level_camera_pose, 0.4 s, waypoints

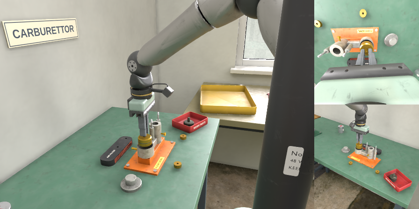R -55 357 686, 0 100 0, -29 0 -96, 11. Camera 482, -1 36 93, 100 3 0
R486589421500600500471500404011

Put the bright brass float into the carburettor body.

R486590421500600500471500404008
